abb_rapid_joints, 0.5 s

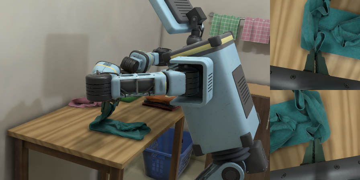R joints 110 23 -91 108 73 -77 -4, 476 -7 911, 21 20 -96, 98 -1 21, 3. L joints 109 43 -89 119 -105 76 -13, 469 125 911, 21 -19 -96, -98 -1 -21, 5. Torso joints 416. Base. Camera -292 1579 1461, 38 -89 -26, -91 -41 8
T_ROB_R: MoveAbsJ [110.4,22.6,-90.6,107.9,73.2,-76.6,-4.1], vmax, fine, tool0;
T_ROB_R: g_MoveTo 2.6;
T_ROB_L: MoveAbsJ [109.2,42.7,-89.2,118.9,-105.5,75.7,-13.1], vmax, fine, tool0;
T_ROB_L: g_MoveTo 4.6;
Set_torso [415.7];
Set_base [0.0,0.0,0.0];

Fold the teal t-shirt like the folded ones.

T_ROB_R: MoveAbsJ [110.2,22.4,-90.7,106.9,73.3,-76.3,-4.9], vmax, fine, tool0;
T_ROB_R: g_MoveTo 1.8;
T_ROB_L: MoveAbsJ [109.0,42.4,-89.3,118.0,-105.3,75.4,-13.8], vmax, fine, tool0;
T_ROB_L: g_MoveTo 1.4;
Set_base [-82.5,0.0,0.0];
